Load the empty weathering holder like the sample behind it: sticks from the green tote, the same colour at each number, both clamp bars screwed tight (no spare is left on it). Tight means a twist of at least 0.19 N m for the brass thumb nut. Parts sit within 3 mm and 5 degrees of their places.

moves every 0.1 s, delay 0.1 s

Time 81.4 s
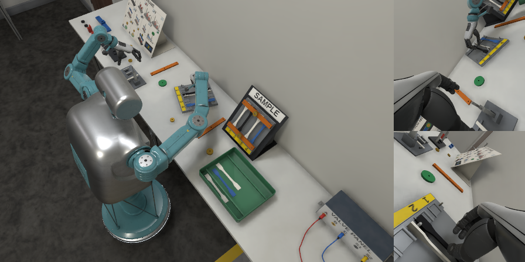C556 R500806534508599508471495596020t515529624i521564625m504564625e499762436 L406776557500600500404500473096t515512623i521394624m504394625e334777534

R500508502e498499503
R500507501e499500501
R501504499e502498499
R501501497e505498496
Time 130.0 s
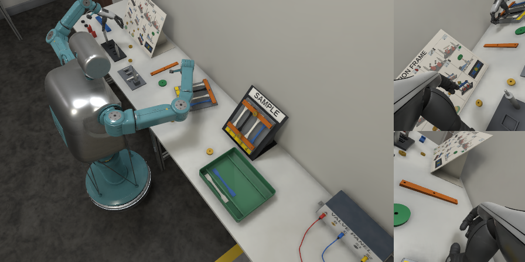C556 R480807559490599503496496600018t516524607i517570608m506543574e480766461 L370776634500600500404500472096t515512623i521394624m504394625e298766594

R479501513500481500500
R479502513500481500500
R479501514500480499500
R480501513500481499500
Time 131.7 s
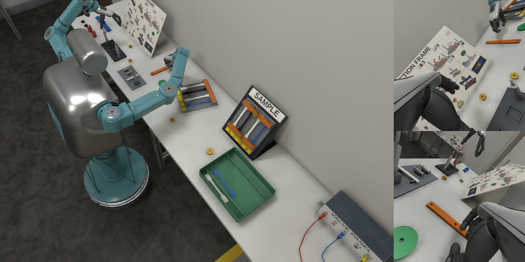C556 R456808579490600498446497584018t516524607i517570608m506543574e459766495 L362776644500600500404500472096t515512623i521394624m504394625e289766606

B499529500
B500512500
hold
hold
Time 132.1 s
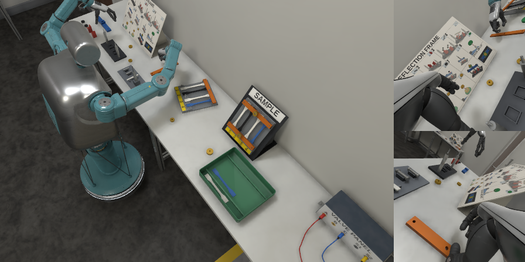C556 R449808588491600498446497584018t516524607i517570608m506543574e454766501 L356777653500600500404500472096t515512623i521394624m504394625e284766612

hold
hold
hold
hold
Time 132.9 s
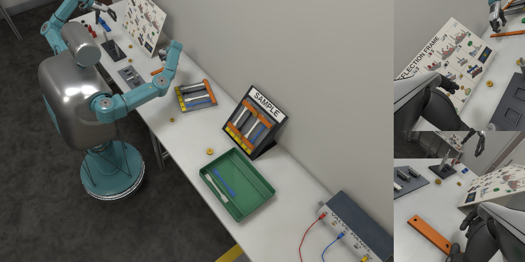C556 R450809587490600498446497584018t516524607i517570608m506543574e454766501 L356776652500600500404500472096t515512623i521394624m504394625e284766612

R499515499
R499520499
R500522499501501500500
R500520499
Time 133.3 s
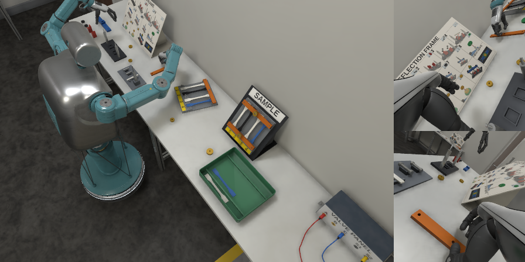C556 R449816587490600498447496584018t516524607i517570608m506543574e454771500 L356776652500600500404500472096t515512623i521394624m504394625e284766612

R500515499500500499500
R500509500
hold
hold
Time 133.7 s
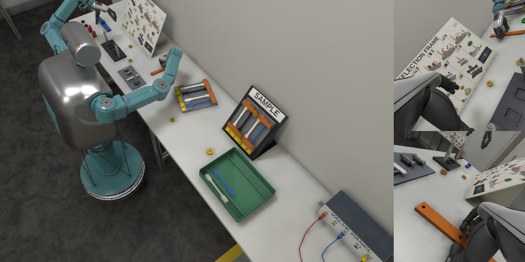C556 R450820587491600498447497585017t517524606i517570608m506543574e453773500 L356776652500600500404500472096t515512623i521394624m504394625e284766612

Rt501503500i500497500
Rt501505500i501495500
hold
Ri501495500
Ri500495500
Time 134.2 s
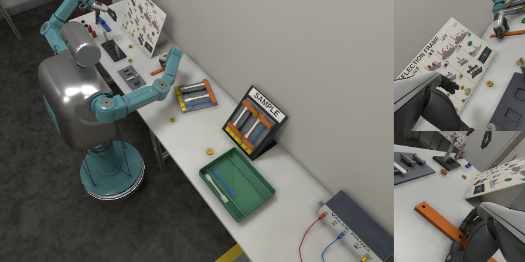C556 R450820587491600498447497585011t517528606i518565608m506543574e454773500 L356776652500600500404500472096t515512623i521394624m504394625e284766612

Rt500502500i500495500
Rt500498500i500499500
Rt500501499i501498498m500500499
Rt500504498i501496497m500500497
R500501500i501495497
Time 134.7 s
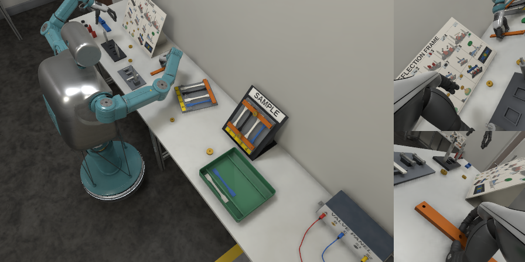C556 R450820587491600498447497584010t517528606i518562607m507543573e453773500 L356776652500600500404500472096t515512623i521394624m504394625e284766612

Rt501506498i501494498m500500497
Ri501493498m500500497
Rm500500497
Rt500505498m500500497
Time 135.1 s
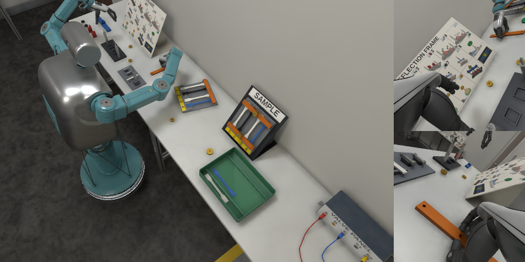C556 R450820587491600498447497585008t518530606i518563608m507544569e453773500 L356776652500600500404500472096t515512623i521394624m504394625e284766612

hold
Rm500500497
R500500500
R500498500500501500500m500500497
R501494498500503500500
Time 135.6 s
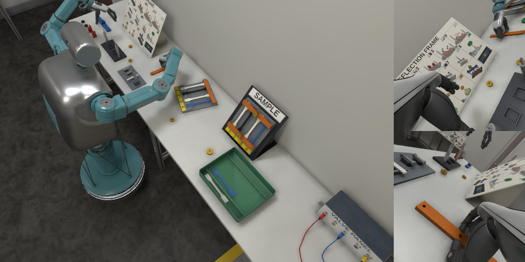C556 R450820587491600498447497584008t518530606i518563608m507544565e453773500 L356776652500600500404500472096t515512623i521394624m504394625e284766612

R503489495500506500500
R505484491500510500500m500501499
R508481487500514500500
R509480484500516500500e521489470
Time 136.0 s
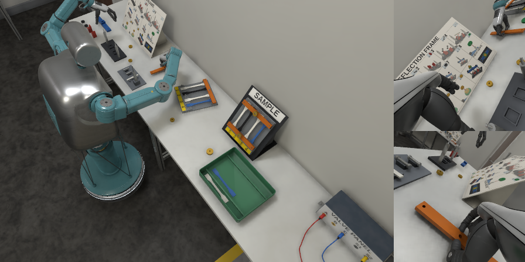C556 R451816585491600499454497589008t518530606i518563608m507544563e457772495 L356776652500600500404500472096t515512623i521394624m504394625e284766612

R509479482500518501500
R510479482500519501500
R510479482500519500500
R510481481500518500500
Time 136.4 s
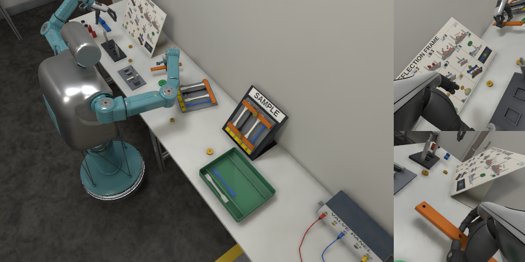C556 R455807577491600502481497598009t518530606i518563608m507545563e467766480 L356776652500600500404500472096t515512623i521394624m504394625e284766612

R510483480500518500500
R511488479500519501500
R513492478500519501500
R514496476500519500500e506492475
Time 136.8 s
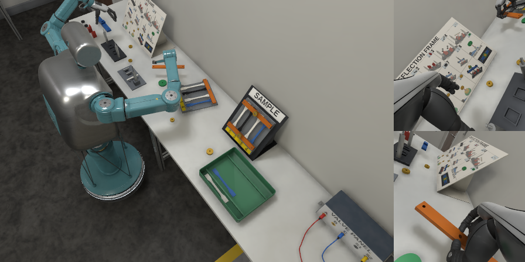C556 R460801568492600504508496600009t518530606i518563608m507545563e471762469 L356776652500600500404500472096t515512623i521394624m504394625e284766612

R514498475500519500500
R513499475500519500500
R514500475499519500500
R514500475499519500500
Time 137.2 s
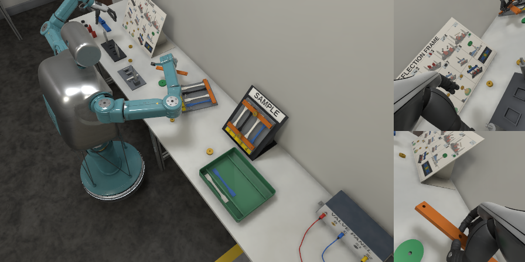C556 R465800558493600507535496593009t518530606i518563608m507545563e472761459 L356776652500600500404500472096t515512623i521394624m504394625e284766612

R514500475499519500500
R514500474500519500500
R514500474500519500500
R513501475500519500500
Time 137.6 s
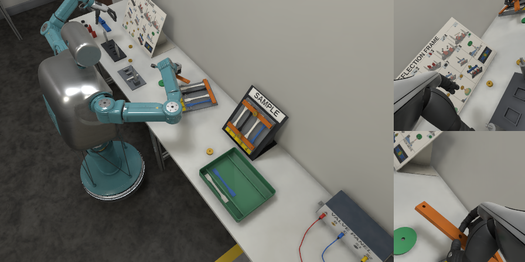C556 R472800547495600508560496580009t518530606i518563608m507545563e472761450 L356776652500600500404500472096t515512623i521394624m504394625e284766612

R513502476499519500500e500497485
R513505476499518500500e499497487
R513507476499518500500
R513509476500519500500
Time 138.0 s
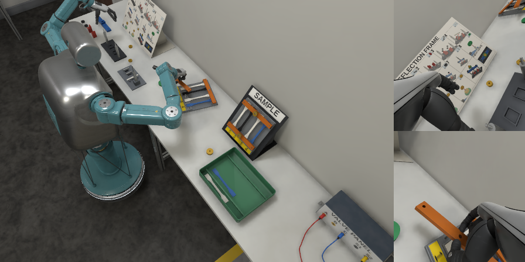C556 R477802537498600509579497561009t518530606i518563608m507545563e472760444 L356776652500600500404500472096t515512623i521394624m504394625e284766612

R513510477500519500500
R512510479500518500500
R510509481499516500500
R508508484499512500500
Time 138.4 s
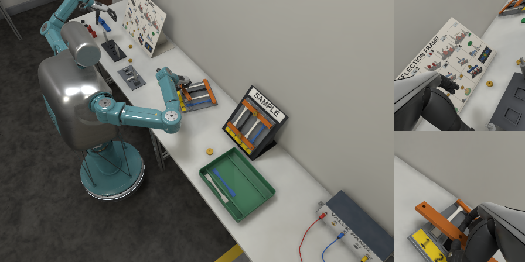C556 R482805529500600510591497541009t518530606i518563608m507545563e471762441 L356776652500600500404500472096t515512623i521394624m504394625e284766612

R506505490500508500500
R503502495500505500500
hold
hold
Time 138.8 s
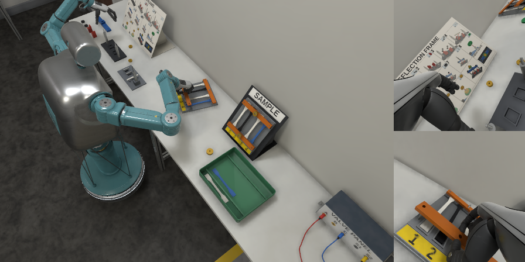C556 R485808524501600509596497528009t518530606i518563608m507545563e471763439 L356776652500600500404500472096t515512623i521394624m504394625e284766612

R500500500
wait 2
R501501499
R501503499501499500500
R501504499
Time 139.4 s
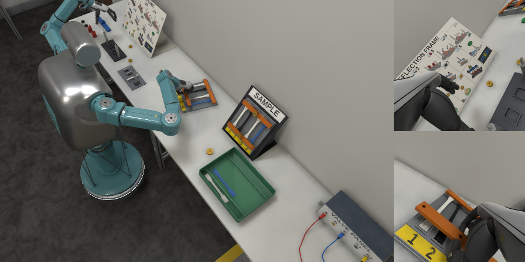C556 R485808524501600509596497528009t518530606i518563608m507545563e471764439 L356776652500600500404500472096t515512623i521394624m504394625e284766612

R500505499
R500506499
R500506500
R500505500
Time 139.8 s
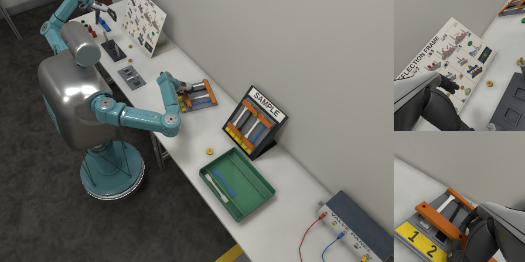C556 R485811523501600510596497528009t518530606i518563608m507545563e471765438 L356776652500600500404500472096t515512623i521394624m504394625e284766612

R500505500500499500500
R500506500
R500506500
R500506500
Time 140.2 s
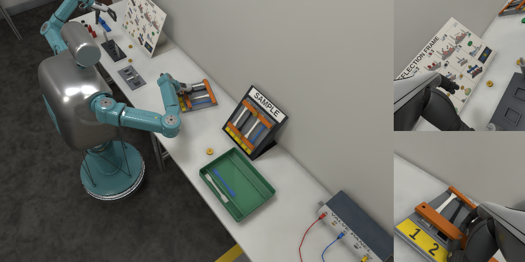C556 R485813523500600510596497529009t518530607i518563608m507545563e470766438 L356776652500600500404500472096t515512623i521394624m504394625e284766612

R500505500e500500500
R500504500e501498500
R500502500
hold
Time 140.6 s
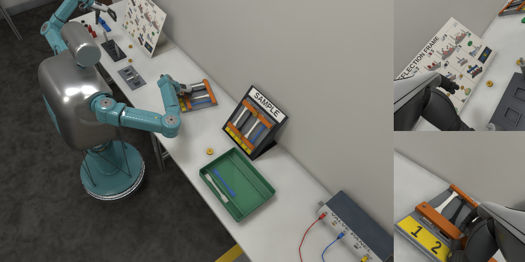C556 R485815523501600510596497529009t518530606i518563608m507545563e471766438 L356777652500600500404500472096t515512623i521394624m504394625e284766612

hold
Rt500502499i501496498
Rt500501500i500499500
Rt500499500i500501500
Rt500498500i500502500
Rt500497501i500502500
Rt500496501i500503500
Rt499496500i499505500m500499504
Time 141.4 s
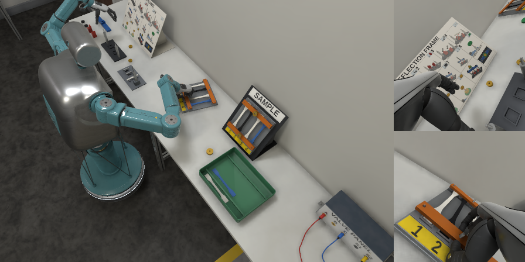C556 R485815523500600510596497529012t518528607i518565609m507545563e471766438 L356776652500600500404500472096t515512623i521394624m504394625e284766612

Ri499504499m500499507
Ri499502499m500498507
Rm500500506
Rm500500504
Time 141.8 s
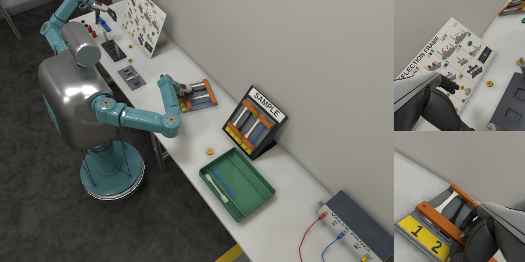C556 R485815523500600510596497529017t517524607i517569608m507543571e471766438 L356776652500600500404500472096t515512623i521394624m504394625e284766612

Rm500501503
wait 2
Rm500500501
Rt500501500
R501499500
R501496500
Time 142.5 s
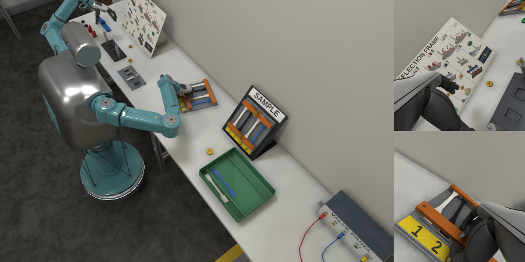C556 R485815523500600510596497529017t517525607i517569608m507543574e471766438 L356776652500600500404500472096t515512623i521394624m504394625e284766612

R500490499
R499483498500499500500
R498480496500496500500t500497500i500503500
R497481492499493499500
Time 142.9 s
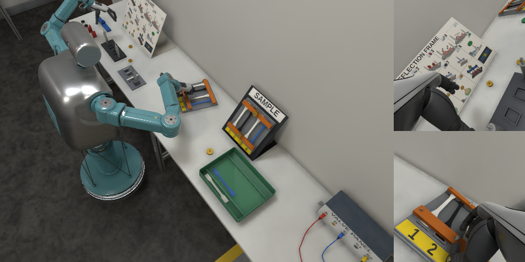C556 R485809522500600510595497531017t517525607i517570608m507543574e471763437 L356776652500600500404500472096t515512623i521394624m504394625e284766612

R495487487499489499500
R494493483499485499500
R493499480499482500500
R493502479499481500500
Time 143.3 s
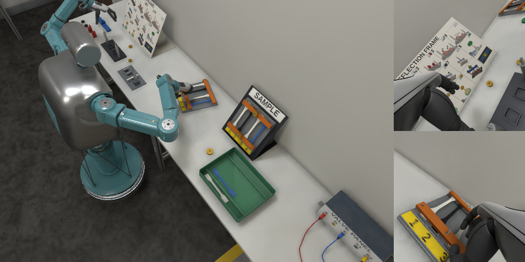C556 R482805516500600508587496550021t517522607i517572608m507543574e468761426 L356776652500600500404500472096t515512623i521394624m504394625e284766612

R493502479499481499500
R492502479498481499500
R492503478498481500500
R493503478498481500500
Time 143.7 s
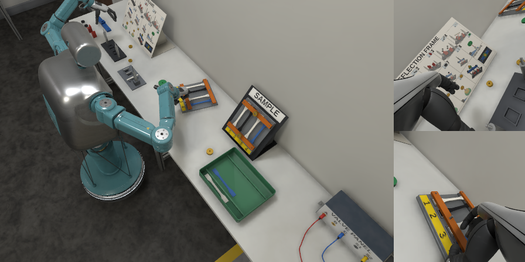C556 R479806507499600506570496572021t517522607i517572608m507543574e461760413 L356776652500600500404500472096t515512623i521394624m504394625e284766612

R493503478499482500500
R492503479499482500500
R492503479498481499500
R493502479498481499500
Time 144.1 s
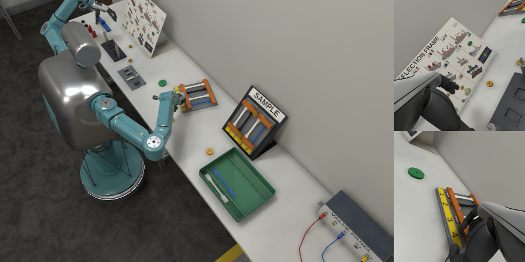C556 R476807498499600504548497588021t517522607i517572608m507543574e454758402 L356776652500600500404500472096t515512623i521394624m504394625e284766612

R493502478498481499500
R493502478499481500500
R493502480499482500500
R494502482499484499500
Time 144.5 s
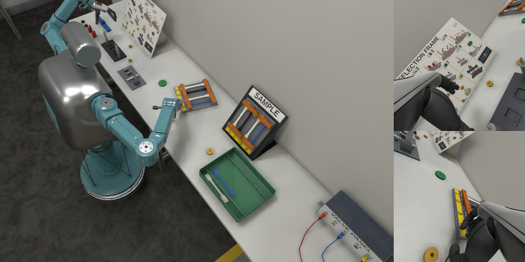C556 R473808489499600502523498597021t517522607i517572608m507543574e447756396 L356776652500600500404500472096t515512623i521394624m504394625e284766612

R495502486499487499500
R496501490499491500500
R498501494499494500500
hold
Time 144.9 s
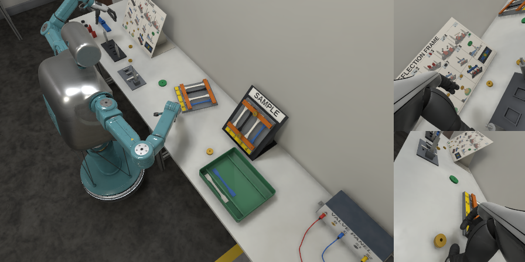C556 R471809484500600501508499600021t517522607i517572608m507543574e444755393 L356776652500600500404500472096t515512623i521394624m504394625e284766612

hold
hold
R498503500
R495507500
R492513499
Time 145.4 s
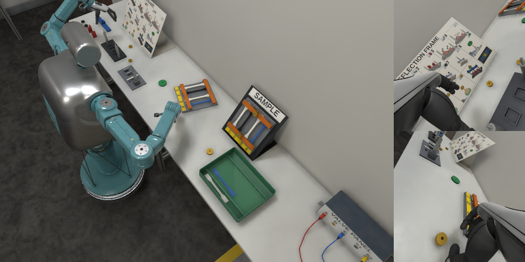C556 R471810484500600500508500600021t517522607i517572608m507543574e444755393 L356776652500600500404500472096t515512623i521394624m504394625e284766612

R491518500499501501500
R493520500
R495520500
R497514500
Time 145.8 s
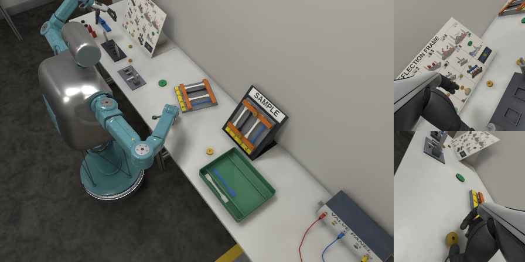C556 R468816484499600499509501600021t517522607i517572608m507543574e444756393 L356776652500600500404500472096t515512623i521394624m504394625e284766612

R499508500
R500504500
hold
hold
